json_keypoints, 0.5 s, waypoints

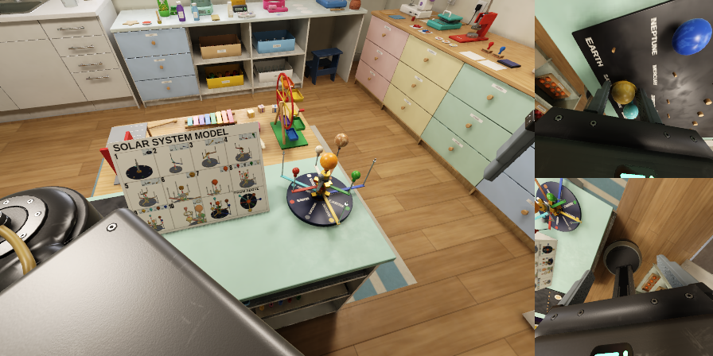R 441 -120 471, 0 0 -100, 0 -100 0, 110. L -214 687 42, 10 -24 -97, 92 39 0, 46. Base. Head 36 48. Camera 114 47 680, 54 39 -74, 59 -81 0
{"right": {"points": [441.0, -120.0, 591.3, 441.0, -55.0, 471.3, 441.0, -185.0, 471.3]}, "left": {"points": [-226.3, 715.9, 157.8, -184.2, 700.1, 41.8, -244.6, 674.3, 42.0]}, "base": [0.0, 0.0, 0.000], "head": [0.629, 0.839]}

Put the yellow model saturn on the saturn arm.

{"right": {"points": [441.2, -120.2, 591.2, 441.2, -55.2, 471.2, 441.2, -185.2, 471.2]}, "left": {"points": [-225.7, 715.2, 164.9, -189.9, 696.8, 48.9, -237.7, 676.3, 49.1]}}
